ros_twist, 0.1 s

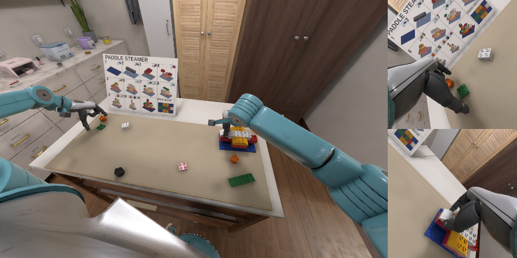R 545 87 84, 1 0 -100, 93 36 0, 15, tips 15 26 124, 15 66 125, 7 45 63. L 350 674 57, 0 0 -100, -99 -14 0, 64, tips 15 6 124, 15 -103 125, 6 -43 74. Base. Head 27 47. Camera 150 36 496, 61 31 -73, 45 -89 0

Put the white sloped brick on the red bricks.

right_twist: {linear: {x: -0.001, y: -0.007, z: -0.013}, angular: {x: 0.00, y: 0.00, z: 0.00}}
right_gripper: {position: 0.000}
right_thumb: {thumb_x: 0.000, thumb_y: 0.000, thumb_z: 0.000}
right_index: {index_x: 0.000, index_y: 0.000, index_z: 0.000}
right_middle: {middle_x: 0.000, middle_y: 0.000, middle_z: 0.000}
left_twist: {linear: {x: 0.000, y: 0.000, z: 0.000}, angular: {x: 0.00, y: 0.00, z: 0.00}}
left_gripper: {position: 0.047}
left_thumb: {thumb_x: 0.001, thumb_y: -0.023, thumb_z: -0.037}
left_index: {index_x: 0.000, index_y: 0.035, index_z: -0.016}
left_middle: {middle_x: 0.000, middle_y: 0.000, middle_z: 0.000}
cmd_vel: {linear: {x: 0.000, y: 0.000}, angular: {z: 0.00}}
head: {pan: 0.00, tilt: 0.00}
